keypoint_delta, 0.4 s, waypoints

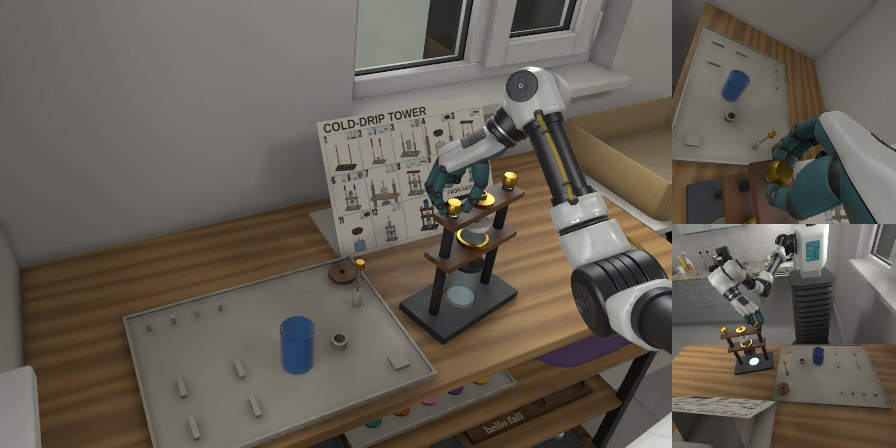R 219 552 807, 1 100 0, -100 1 2, 23, tips 15 27 125, 24 66 125, 6 65 126, -10 41 66, -21 39 59. Base. Camera 825, 2 60 80, 100 -4 0

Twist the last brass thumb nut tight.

R500500501482499501516499494t501511497i499496499m500496498r500500497l500500497 B500500500
